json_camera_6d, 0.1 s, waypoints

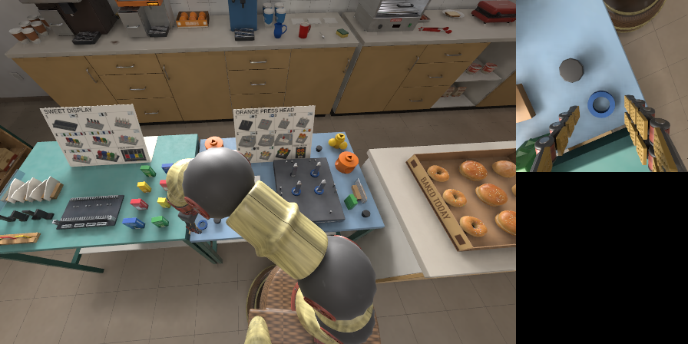R -264 228 899, -1 53 84, -32 80 -51, 66. Base. Camera 933, 0 -54 -84
{"arm": {"position": [-0.264, 0.228, 0.899], "rotation": [0.948, 0.273, -0.165, -0.318, 0.800, -0.509], "gripper": 0.066}, "base": [0.000, 0.000, 0.000]}

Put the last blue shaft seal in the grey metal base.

{"arm": {"position": [-0.265, 0.239, 0.917], "rotation": [0.947, 0.275, -0.166, -0.321, 0.799, -0.508], "gripper": 0.066}, "base": [0.000, 0.000, 0.000]}
